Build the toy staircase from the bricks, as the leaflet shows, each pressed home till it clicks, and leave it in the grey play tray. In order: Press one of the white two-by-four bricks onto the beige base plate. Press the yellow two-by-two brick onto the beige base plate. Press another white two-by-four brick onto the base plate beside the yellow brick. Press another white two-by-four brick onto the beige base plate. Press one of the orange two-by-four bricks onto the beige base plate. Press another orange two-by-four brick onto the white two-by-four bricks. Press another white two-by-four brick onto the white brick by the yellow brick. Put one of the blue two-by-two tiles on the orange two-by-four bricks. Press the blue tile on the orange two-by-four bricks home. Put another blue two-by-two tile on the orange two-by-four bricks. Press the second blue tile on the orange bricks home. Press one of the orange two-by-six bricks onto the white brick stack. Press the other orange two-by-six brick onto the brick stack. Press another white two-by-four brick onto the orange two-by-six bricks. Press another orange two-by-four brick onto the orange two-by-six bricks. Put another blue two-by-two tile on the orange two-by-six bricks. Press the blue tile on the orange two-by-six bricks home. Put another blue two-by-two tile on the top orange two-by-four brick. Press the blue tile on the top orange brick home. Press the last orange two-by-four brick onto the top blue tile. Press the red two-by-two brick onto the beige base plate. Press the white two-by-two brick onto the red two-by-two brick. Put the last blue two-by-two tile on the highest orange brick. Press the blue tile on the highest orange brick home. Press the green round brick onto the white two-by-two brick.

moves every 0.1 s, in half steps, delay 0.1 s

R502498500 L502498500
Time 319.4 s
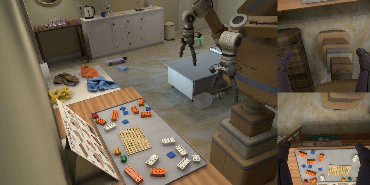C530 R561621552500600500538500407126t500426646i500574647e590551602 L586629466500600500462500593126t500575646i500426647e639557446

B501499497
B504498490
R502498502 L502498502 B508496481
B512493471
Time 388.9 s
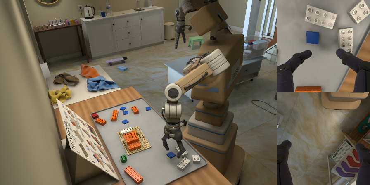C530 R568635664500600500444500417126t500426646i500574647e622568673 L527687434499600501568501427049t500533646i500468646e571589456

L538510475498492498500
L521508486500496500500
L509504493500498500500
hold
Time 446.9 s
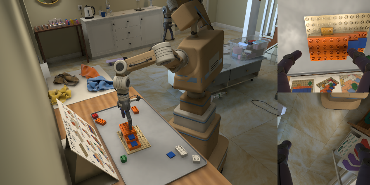C530 R548635699500600500443500418126t500426646i500574647e603568707 L472677483500600501538501408091t500556646i500448647e522589493

L593500416
L598506424
L603512431498498498500
L607518437i500499500
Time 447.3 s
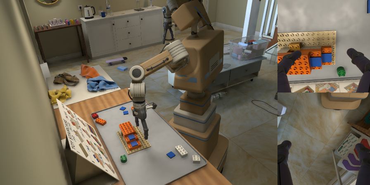C530 R548635699500600500443500418126t500426646i500574647e602568707 L495679463500600501539501408093t500555646i500446647e539588491

L612520445
L610522451e549498506
L589518465e504464524
L568510478e472452530
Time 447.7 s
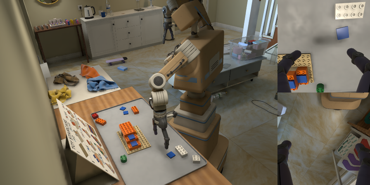C530 R548635699500600500443500418126t500426646i500574647e602568707 L515684453500600500540501408093t500555646i500445647e549588491

L561504487500498500500e478466522
L561506485e495486510
L565512485e504498502
L563516487e510504497
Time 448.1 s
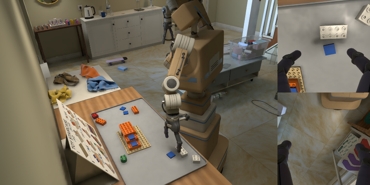C530 R548635699500600500443500418126t500426646i500574647e602568707 L528686450500600501540501408093t500555646i500445647e545582495

L547516490e512508495
L530514496
hold
hold
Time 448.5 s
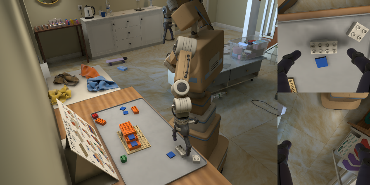C530 R548635699500600500443500418126t500426646i500574647e602568707 L537690448500600501540501408093t500555646i500445647e547583494

hold
L504514500t500493500i500507500
L504528498t500488500i500511500
L502528498t500489500i500511500
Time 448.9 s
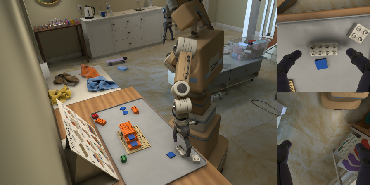C530 R548635699500600500443500418126t500426646i500574647e602568707 L537693448500600501540501408082t500549646i500451647e547585492

L502516500t500493500i500512500
L502506502t500496500i500512500
Lt500496500i500512500
Lt500495500i500505500
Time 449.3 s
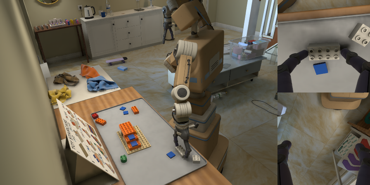C530 R548635699500600500443500418126t500426646i500574647e602568707 L537696448500600500540500408063t500542646i500463647e547587491

Lt500499500i500501500
Lt500489498i500516496
L502494500t500478496i500533490
L502480500t500470492i500542483
L498462504498502500500i500541484
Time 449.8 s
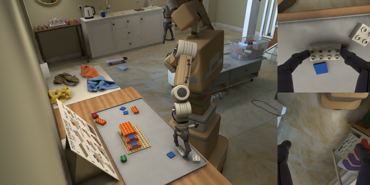C530 R548635699500600500443500418126t500426646i500574647e602568707 L537694448500600500540500408057t500540646i500466646e547586492

L477446516500516500500t500469491i500542483
L452442530500532500500t500469492e455452536
L431452542500546500500e439454539
L418468551502554500500e441464535
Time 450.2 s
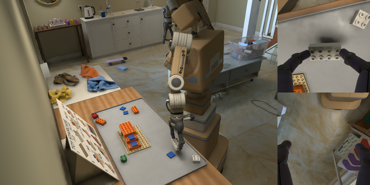C530 R548635699500600500443500418126t500426646i500574647e602568707 L529685452501600499525499403057t500539645i500466646e543579497

L414476551502558502500e445472533
L414476551502558502500e443476535
L412476553500558502500e437478541
L414476553500558502500e428482548
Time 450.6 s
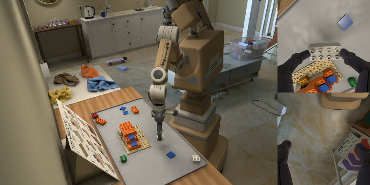C530 R548635699500600500443500418126t500426646i500574647e602568707 L508679465501600499477500403057t500539645i500466646e526571508

L412476553500558502500e414488557
L414478551502556502500e401502566
L410482552502558502500e392516573
L412488551502558502500e390534573
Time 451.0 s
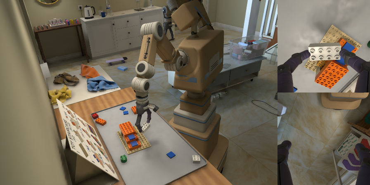C530 R548635699500600500443500418126t500426646i500574647e602568707 L491675475501600499443500418057t500539645i500466646e511569518

L416494551502556502500e395550571
L422496549502554502500e403564564
L431500542502546502500e424564550
L448506532502534502500e450552532
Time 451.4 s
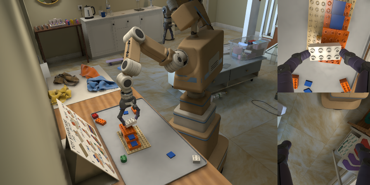C530 R548635699500600500443500418126t500426646i500574647e603568707 L473675486501600499415501448057t500539645i500466646e488579534

L467510519502522504500e471536514
L485510509502512504500
L494506502
L500500500500502502500
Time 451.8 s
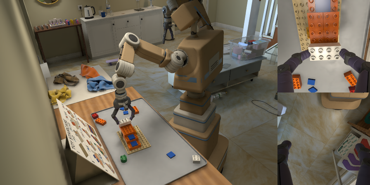C530 R548635699500600500443500418126t500426646i500574647e603568707 L466678489501600500408501461057t500539645i500466646e481588539

hold
hold
hold
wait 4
L504498504
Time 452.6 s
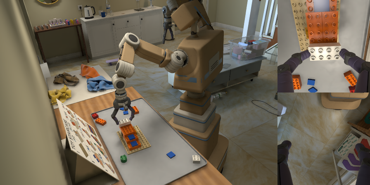C530 R548635699500600500443500418126t500426646i500574647e603568707 L466678489500600500408500461057t500539645i500466646e481588539

L504498506e491510509
L504498506e491512509
L502498502
hold
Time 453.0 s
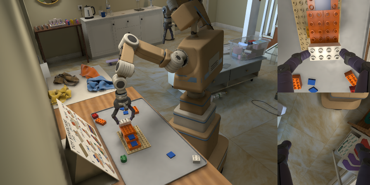C530 R548635699500600500443500418126t500426646i500574647e603567707 L467678490500600500408500461057t500539645i500466646e480589540

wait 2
L504498500
hold
L502500502
L502502502
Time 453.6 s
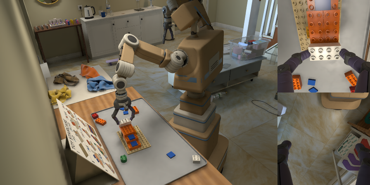C530 R548635699500600500443500418126t500426646i500574647e603568707 L467679490500600500408500461057t500539645i500466646e480589540

L502508500
L504514500
L504520500
L502524500
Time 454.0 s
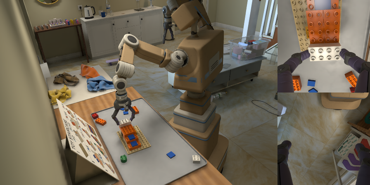C530 R548635699500600500443500418126t500426646i500574647e603567707 L467680490500600500408500461057t500539645i500466646e479590540

L502522500
L504516500
L504506500
L502498500
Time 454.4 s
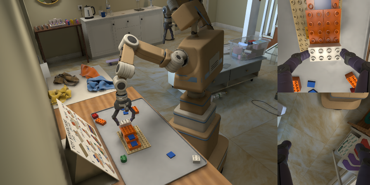C530 R548635699500600500443500418126t500426646i500574647e603568707 L467680490499600499408499461056t500540645i500466645e479590540

L502498500
L504498500
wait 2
Lt500484498i500523495
Lt500501500i500501500
L502498500t500502500i500498500
L502498500t500504500i500496500
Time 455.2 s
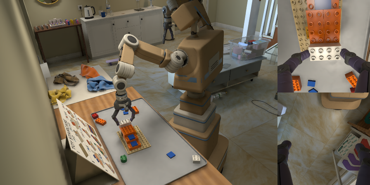C530 R548635699500600500443500418126t500426646i500574647e603568707 L467680490500600500408500461060t500541646i500465646e479590540

Lt500507500i500491500
Lt500507500i500490500
Lt500502500i500493500
Lt500498500
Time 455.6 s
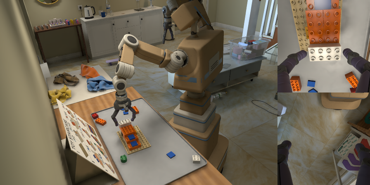C530 R548635699500600500443500418126t500426646i500574647e603568707 L467680490500600500408500461075t500548646i500456646e479590540

hold
hold
L502494500
hold
hold
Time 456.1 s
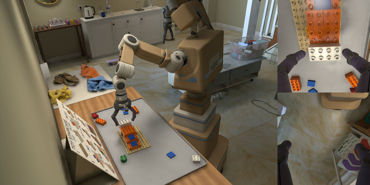C530 R548635699500600500443500418126t500426646i500574647e603568707 L467680490500600500408500461074t500546646i500455646e479590540

hold
L502490502e496506504
L502482502e495506508
L500478502500502500500e493508509
L500476502e491512507
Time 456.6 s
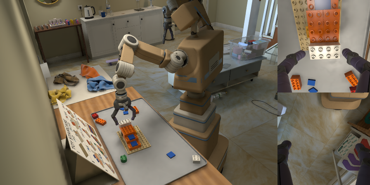C530 R548635699500600500443500418126t500426646i500574647e603567707 L466678490500600500408500461074t500545646i500455646e479591541

L493478507500508500500e487522509
L477482516500518500500e483530513
L477488516500518500500e485528511
L489492509e492516505
